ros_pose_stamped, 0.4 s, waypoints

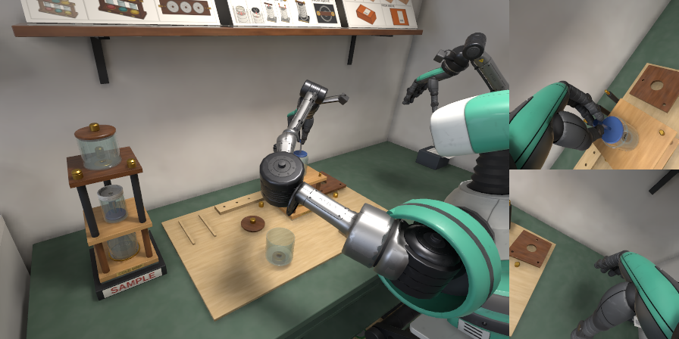R 438 -340 414, 0 0 -100, 98 -18 0, 96, tips 15 -12 123, 21 106 124, 4 106 125, -13 107 122, -28 104 102. L 623 12 292, 4 -3 -100, -90 43 -4, 4, tips 15 -38 124, 24 -56 125, 6 -58 125, -10 -43 56, -22 -42 51. Base. Camera -79 665 660, 74 -48 -46, -54 -84 2
right_pose: {position: {x: 0.4378, y: -0.3404, z: 0.4140}, orientation: {x: 0.769, y: 0.640, z: -0.003, w: 0.000}}
right_gripper: {position: 0.0960}
right_thumb: {thumb_x: 0.0150, thumb_y: -0.0120, thumb_z: 0.1231}
right_index: {index_x: 0.0211, index_y: 0.1056, index_z: 0.1242}
right_middle: {middle_x: 0.0040, middle_y: 0.1063, middle_z: 0.1253}
right_ring: {ring_x: -0.0125, ring_y: 0.1067, ring_z: 0.1216}
right_little: {little_x: -0.0281, little_y: 0.1044, little_z: 0.1022}
left_pose: {position: {x: 0.6226, y: 0.0122, z: 0.2919}, orientation: {x: -0.533, y: 0.846, z: -0.021, w: 0.008}}
left_gripper: {position: 0.0039}
left_thumb: {thumb_x: 0.0151, thumb_y: -0.0381, thumb_z: 0.1238}
left_index: {index_x: 0.0239, index_y: -0.0563, index_z: 0.1247}
left_middle: {middle_x: 0.0055, middle_y: -0.0576, middle_z: 0.1247}
left_ring: {ring_x: -0.0103, ring_y: -0.0430, ring_z: 0.0561}
left_little: {little_x: -0.0219, little_y: -0.0420, little_z: 0.0509}
base: {forward: 0.0000, left: 0.0000, turn_left: 0.000}

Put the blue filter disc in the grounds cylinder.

right_pose: {position: {x: 0.4376, y: -0.3402, z: 0.4141}, orientation: {x: 0.769, y: 0.640, z: -0.003, w: 0.000}}
right_thumb: {thumb_x: 0.0149, thumb_y: -0.0120, thumb_z: 0.1231}
left_pose: {position: {x: 0.6231, y: 0.0125, z: 0.2666}, orientation: {x: -0.533, y: 0.846, z: -0.019, w: 0.006}}
left_gripper: {position: 0.0000}
left_thumb: {thumb_x: 0.0141, thumb_y: -0.0511, thumb_z: 0.1188}
left_index: {index_x: 0.0224, index_y: -0.0497, index_z: 0.1217}
left_middle: {middle_x: 0.0054, middle_y: -0.0476, middle_z: 0.1197}
left_ring: {ring_x: -0.0107, ring_y: -0.0425, ring_z: 0.0558}
left_little: {little_x: -0.0215, little_y: -0.0419, little_z: 0.0510}
